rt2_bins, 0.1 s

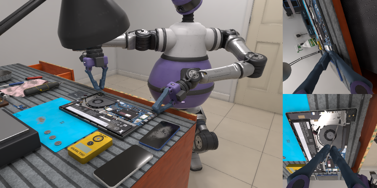R 410 -485 841, 12 6 -99, -45 89 0, 1. L 524 -267 784, 47 -79 -39, -20 33 -92, 0. Camera 1191 -418 1126, -92 13 -38, 13 99 1

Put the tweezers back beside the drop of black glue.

0 124 126 129 128 129 99 255 128 128 128 128 128 128 255
